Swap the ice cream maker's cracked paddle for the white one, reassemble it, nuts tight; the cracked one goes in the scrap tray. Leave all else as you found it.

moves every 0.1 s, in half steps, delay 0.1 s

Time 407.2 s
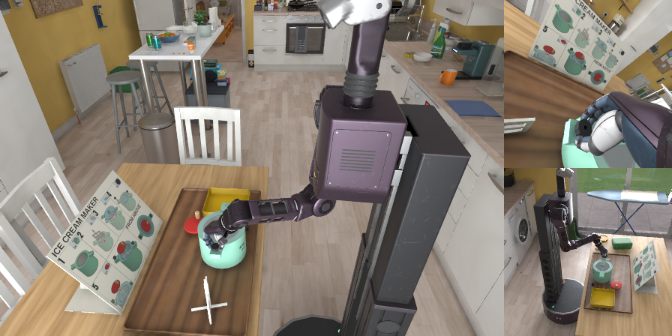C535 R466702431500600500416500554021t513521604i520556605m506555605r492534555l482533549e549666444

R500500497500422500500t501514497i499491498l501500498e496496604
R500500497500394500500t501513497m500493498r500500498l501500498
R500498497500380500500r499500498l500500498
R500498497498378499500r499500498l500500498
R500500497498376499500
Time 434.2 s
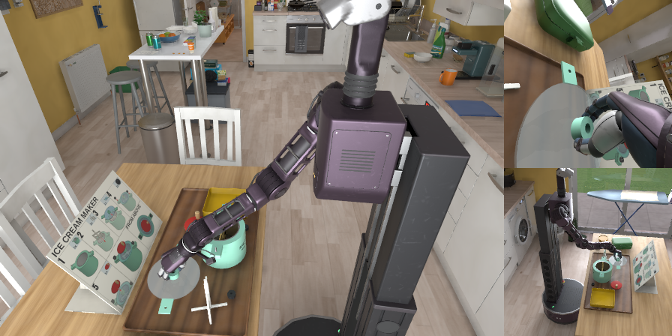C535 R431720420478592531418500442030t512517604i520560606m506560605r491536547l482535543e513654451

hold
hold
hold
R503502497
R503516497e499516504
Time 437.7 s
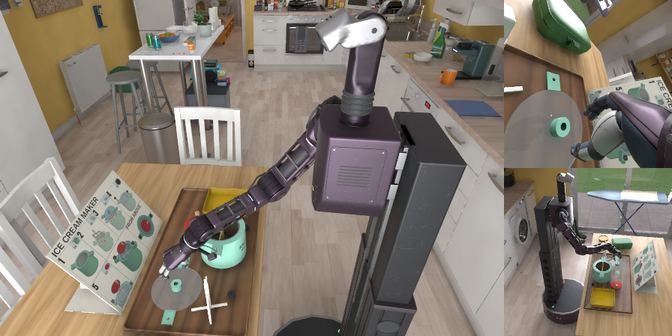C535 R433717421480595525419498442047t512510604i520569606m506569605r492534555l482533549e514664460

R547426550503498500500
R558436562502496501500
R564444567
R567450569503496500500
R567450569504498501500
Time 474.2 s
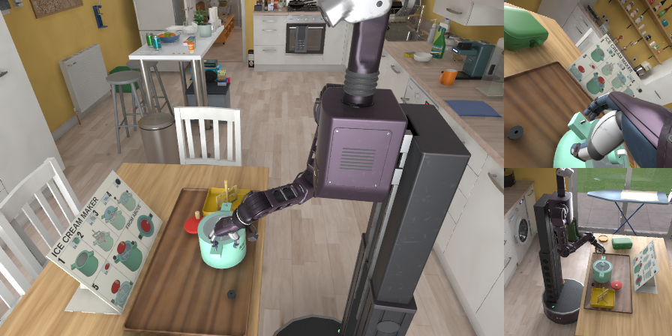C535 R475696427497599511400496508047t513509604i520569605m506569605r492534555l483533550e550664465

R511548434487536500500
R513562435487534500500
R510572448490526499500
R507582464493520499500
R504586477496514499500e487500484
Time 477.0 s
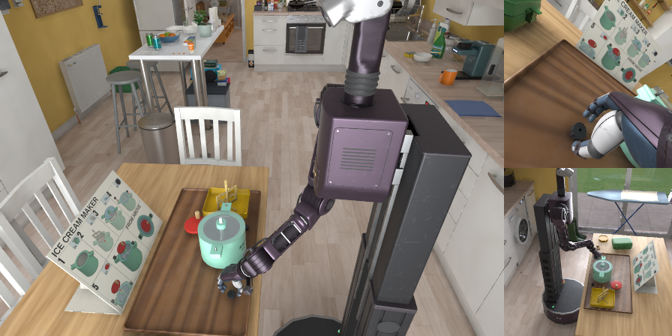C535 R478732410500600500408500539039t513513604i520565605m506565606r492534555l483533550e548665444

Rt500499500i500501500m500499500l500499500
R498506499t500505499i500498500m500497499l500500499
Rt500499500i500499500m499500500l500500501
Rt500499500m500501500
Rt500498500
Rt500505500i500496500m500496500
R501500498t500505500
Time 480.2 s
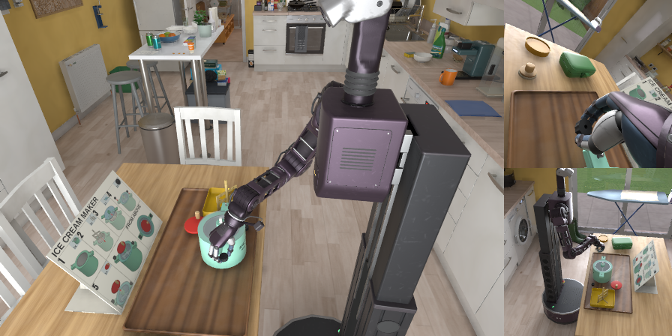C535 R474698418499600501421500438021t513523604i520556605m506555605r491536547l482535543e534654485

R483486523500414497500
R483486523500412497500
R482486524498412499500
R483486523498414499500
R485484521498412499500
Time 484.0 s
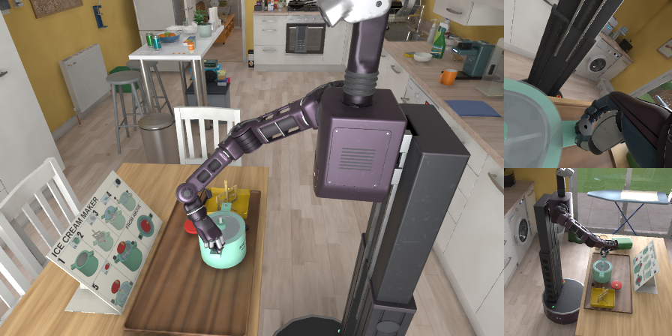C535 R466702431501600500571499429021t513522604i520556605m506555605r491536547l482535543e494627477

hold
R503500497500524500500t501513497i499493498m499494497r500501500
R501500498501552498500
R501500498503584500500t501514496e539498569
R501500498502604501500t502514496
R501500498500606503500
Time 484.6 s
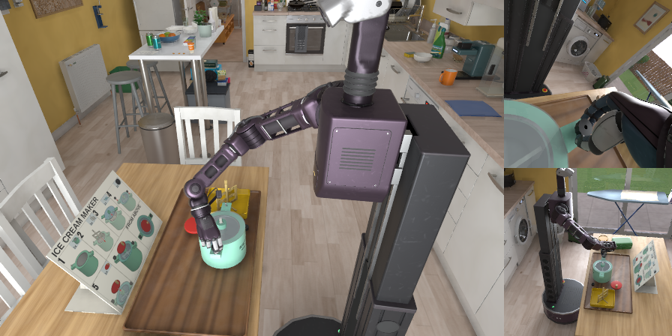C535 R466702431502600501537500407020t513522604i520555605m505554604r491536547l482535543e498627484

R501500498500594500500e533484557
R503500497500586500500
R504500495500582500500e537508534
R504500495499580502500e564548523
R504500495500582500500
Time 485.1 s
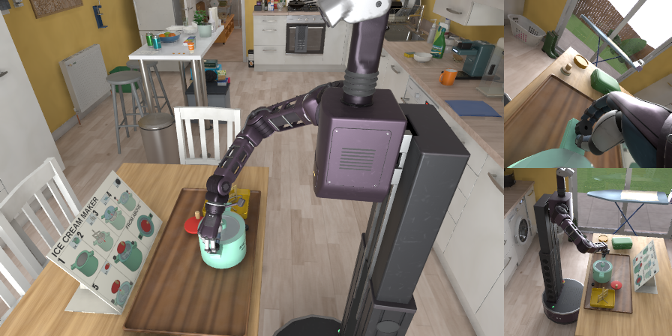C535 R466702431501600500460501408020t512522604i520555605m505554604r491536547l482535543e507625498

R504500495502596501500
R501500496502614501500
R501500496502624501500
R501500496502620501500
R503500497502592501500
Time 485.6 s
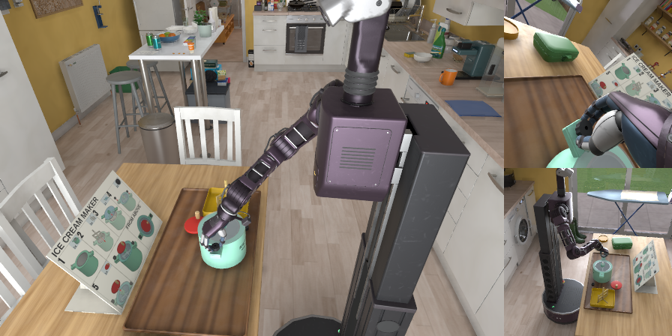C535 R466702431501600499404501473020t511522604i520555605m505555604r491536547l482535543e526645493

R503500497502558501500
R503500497502538501500t505514496
R501500496503534500500
R500498494501534498500e515526455
R496494489500532500500e556550406
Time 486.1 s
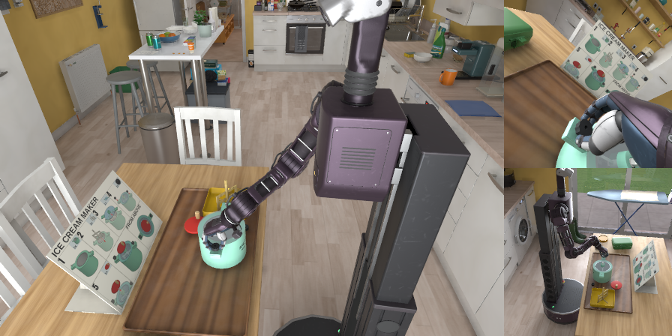C535 R466702431499600500402499519020t512522604i520555605m505555604r491536547l482535543e532655481

R500498494500532500500e581558372
R503500497501540498500e577544353
R503500497501550498500t506515496e554522346
R504502498503546497500e533506374
R505502497503526497500
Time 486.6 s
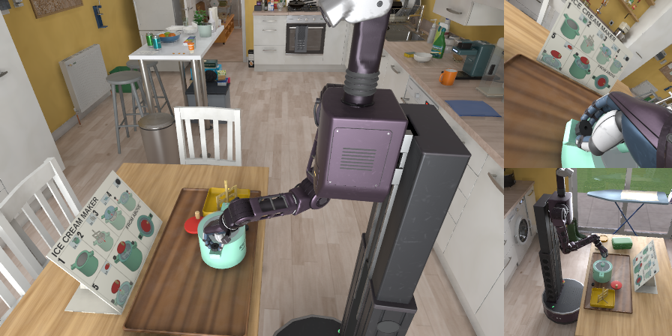C535 R466702431499600499414500551020t512522604i520555605m504555605r491536547l482535543e547665452

hold
hold
Rt502511498i499494499m500496499
R501500496498496499500t500503500i500498500m500499500
R501500496500476500500t499498500i500501500m500501500
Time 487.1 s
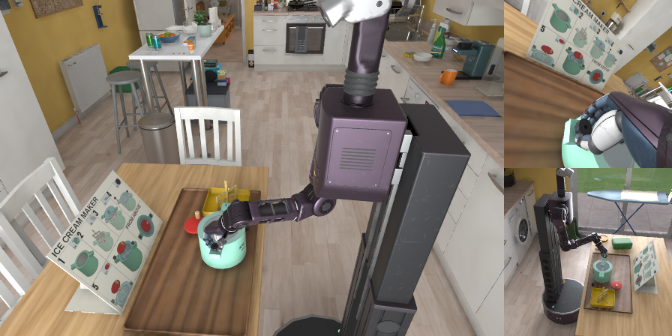C535 R466702431500600500418500557020t514523604i520556605m504555605r491536547l482535543e549665444

R500500497500452500500t500496500i500503500m500503500e504502561
R501502498501420498500t500495500i500504500m500505500e496496607
R501502498501394498500t500495500i500505500m501506500r500498502l500498502
R500500500498380499500m501506500r500499502l500499502
R500500500498376499500m501503500r500498505l500499505
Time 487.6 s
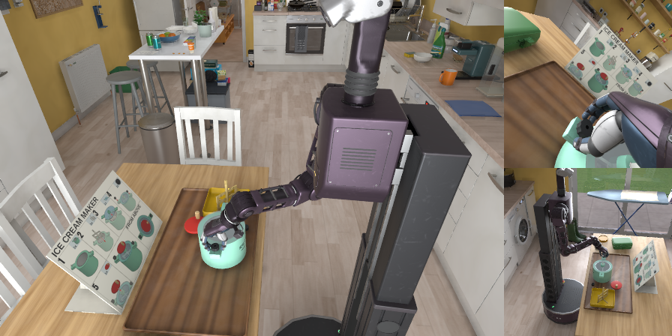C535 R466702431500600501400500499032t513517605i520562606m505562605r491535548l482534544e548664462

R500500500498378499500r500500504
R500500500498378499500m500499500r500500502
R499498502498378499500r500500502
R497498503498378499500l500500501
R496498502498378499500r500500502e409454496
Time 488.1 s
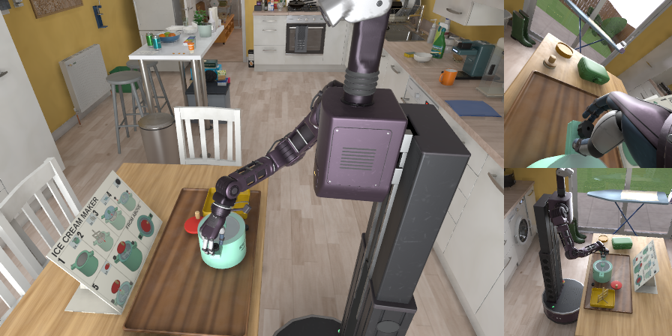C535 R466703431499600501451501413035t513516604i520563605m505563605r491534553l482534548e530650490

R497498500497376497500
R500496494497376497500r500500501l501500501e403462450
R500496494498378499500e395442445
R498496496500400500500r500499501e406438450
R497496500501426498500l500499500e428446455
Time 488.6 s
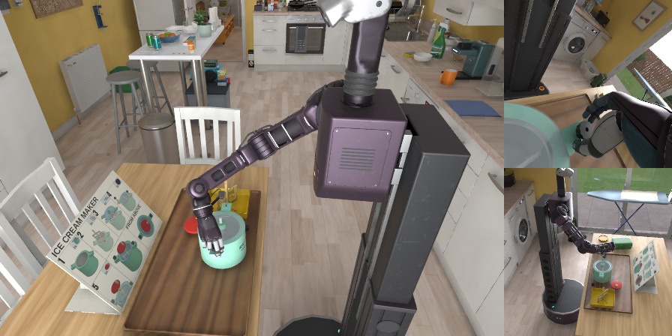C535 R466703431499600500550500414035t513516604i520563605m505563605r491534555l482533550e507638484

R500496500501460498500
hold
R503500500500496500500
hold
hold
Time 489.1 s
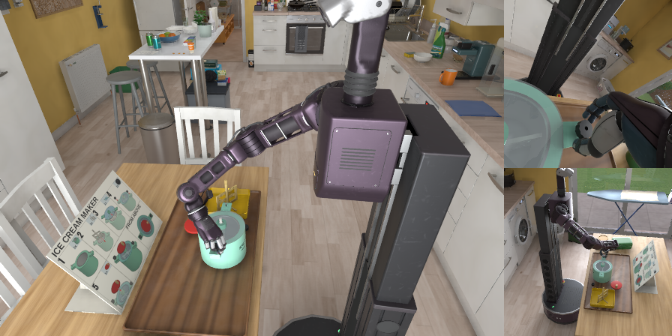C535 R466702431500600500571500429035t513516604i520563605m505563605r492533556l482533550e498632478

hold
Rt499505500i500495500m500495500
R500498497500502500500e494490500
Rt500505500i500494500m500495500e492486501
R498498499502502501500t500504500i500494500m500495500
Rt500504500i500494500m500495500
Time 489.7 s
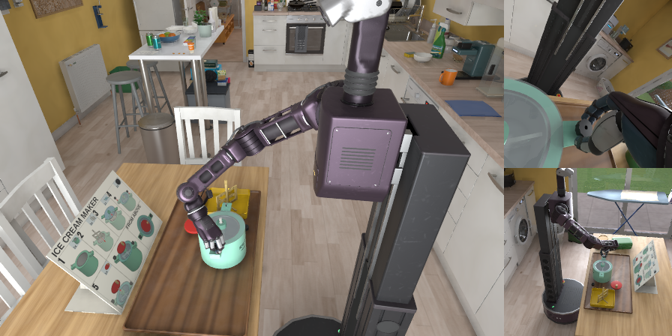C535 R466702431500600500570500429024t513521604i520557606m505558605r492533556l482533550e497630478

R501500498501502498500t500500499i500499500m500499500e494492500
Rt500506499i499497499m500498499r500500499e492490501
R498500499500506500500t501512497i499495498m500495498r500500498l501501498
R501500498500522500500t502515496i499492497m500493497r500500497
R501500498500546500500t501514496l501500498
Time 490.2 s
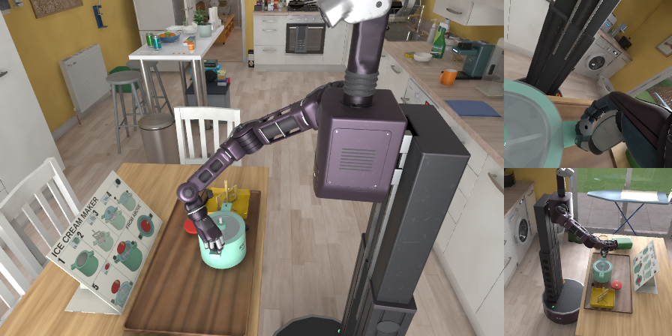C535 R465702431500600500567500426021t513522604i520556605m505556605r492533554l482533549e496628478

R501500498502578501500t501514496i499491498m499492497r500500498l500500498
R500500500502604501500r500500498l500500498
R500500500499612502500r500500498
R500500500499604502500r500500498l500501498
R501500498499598502500e552510544
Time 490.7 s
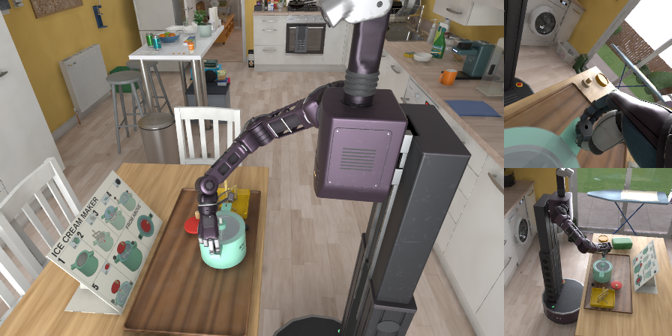C535 R466702431500600501499501400020t512523604i521555606m505556605r492533551l482533546e506630492

R503500497500598500500t502514496r500500498l500501498e573544525
R503500497500600500500
R501500498500610500500
R500500497500618503500r500501499l500501499
R500500497500624503500
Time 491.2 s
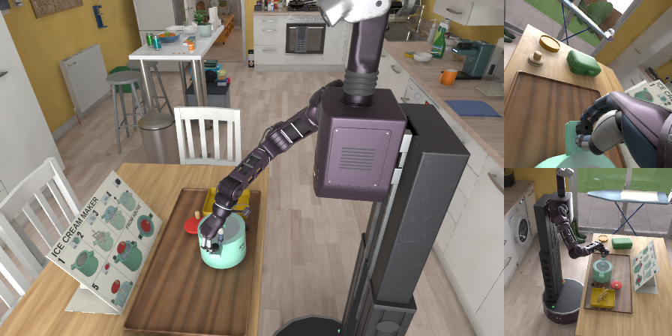C535 R466702431501600500423501437020t512523604i521555606m505556605r492533549l482535544e522640497

R500500500502622501500
R500500500502598501500
R501500498503568500500t503515496r500501499
R501500498503550500500
R498498496502546501500e523532426
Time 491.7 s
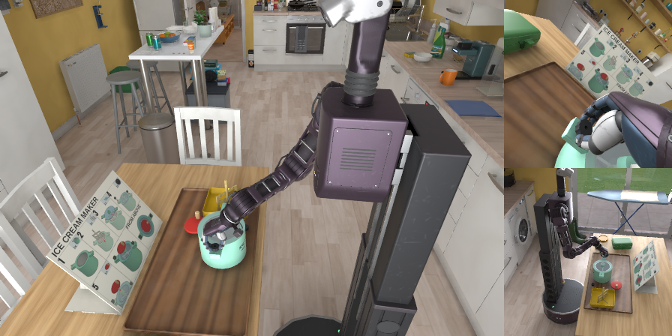C535 R466702431500600499401500513020t513523604i521555606m505556605r492535547l482535543e536657479

R498498496502546501500e555544382
R500500497502552501500e567540342
R501500498501556498500i498494498m500494498r500501500e555522332
R501500498501544498500e529504378
R501502498
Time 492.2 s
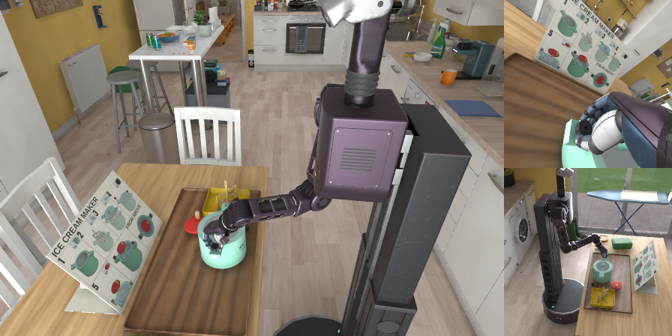C535 R466702431500600499416500554020t513522604i520554606m505555605r492535547l482535543e547665450

R501500498503506500500
hold
hold
R501500498500498500500t500510497i499494498m500496498
R501500498500494500500t500502500i500499500m500499500
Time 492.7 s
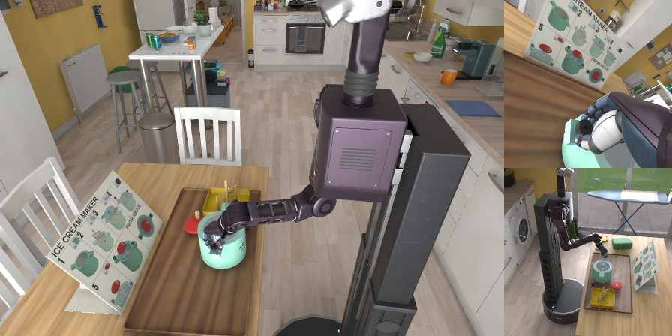C535 R466702431500600500419500559020t513523604i520555606m505555605r492536547l482535543e548665443

R501500498500476500500t500498500i500502500m500501500
R500500500500452500500t500496500i500503500m500503500e504504564
R500500500500420500500t500494500i500507500m500507500r500500501l500500501e498498611
R500500500500394500500t499494500i500507500m500507500l500498502
R500500500500378500500t499497500i500504500m500504500r500498505l501497503
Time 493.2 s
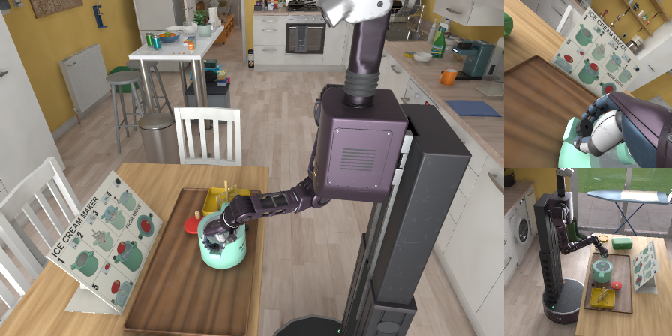C535 R466702431500600501402500522031t513517605i520561606m505561605r492536548l481535543e549666454

R500500500498376499500r500499503l500499503
R498498499498376499500l500500502
R497498500497376497500r500500502l500500501
R499498502497378497500l500500501
R497498503498378499500l500500501
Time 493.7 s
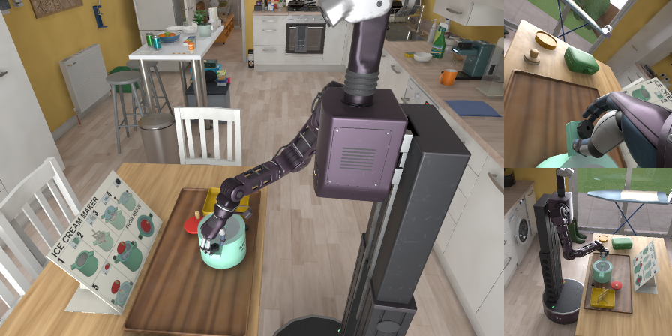C535 R466703431500600502434501425035t513515605i520563606m505563605r492534552l482533547e535654486

R497498500498378499500r500500502l500500501
R497496497497378497500r500499503l501499503
R498496496497376497500e406464450
R500496494497380497500e399448443
R498496496498400499500e408440448
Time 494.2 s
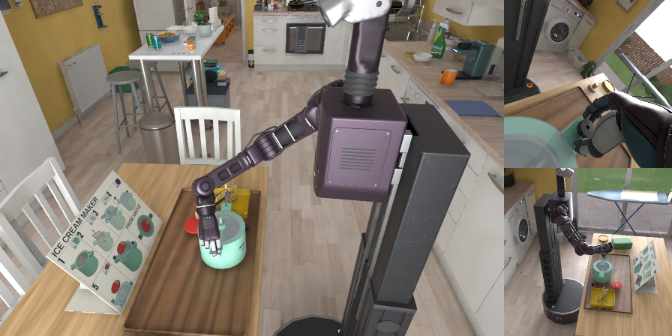C535 R466703431500600501531501405035t513515605i520563606m505563605r492533556l482532550e512641486

R497494500500424500500e428446455
R500496500500458500500
hold
hold
hold
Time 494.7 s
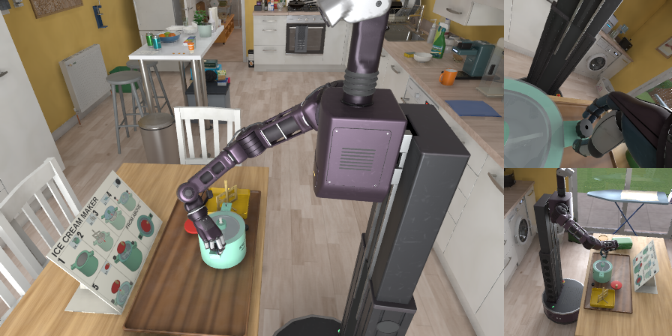C535 R466702431500600500570500428035t513515605i520563606m505563605r492533556l482532550e498632478

hold
Rt500505500i500494500m501495500e494492500
hold
R500498497502502501500t500505500i500494500m500495500
Rt500504500i500493500m500495500e495490503
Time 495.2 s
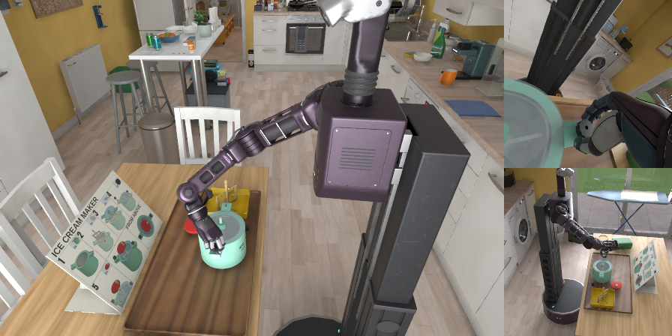C535 R466702431500600500569500428027t513519605i520558606m506559605r492533556l482532550e497631478

Rt500504500i500496500m500495500
Rt500504500i500499499m500499500
R500500497500502500500t500504499i499495499m500497499e495492503
R501500498500506500500t501509498i499492498m499495498r500501498l500501498e495488506
R501500498500522500500t501514496i498489498m499492497r500500497l500500498e505492519
